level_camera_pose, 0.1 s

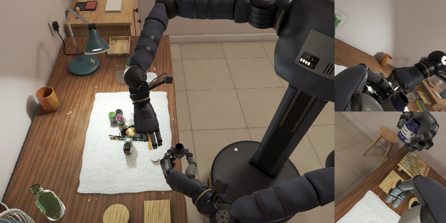R -42 734 516, 9 100 0, 25 -3 -97, 48, tips 15 15 124, 24 78 125, 6 78 125, -10 40 66, -21 39 59. L 35 646 399, 1 16 99, 100 1 -1, 27, tips 15 -25 124, 21 -67 126, 4 -67 125, -12 -60 122, -27 -63 109. Camera 1653, 0 76 65, 100 0 0
R489683379509600500525497403048t500500500i500500500m500500500r500500500l500500500 L509662350501516599600501499027t500500500i500500500m500500500r500500500l500500500

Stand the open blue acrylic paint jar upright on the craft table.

R490670378514599500520497402048i501500500r500500499 L509661350501516599600501499011t501485496i500511497m500505499r500499500
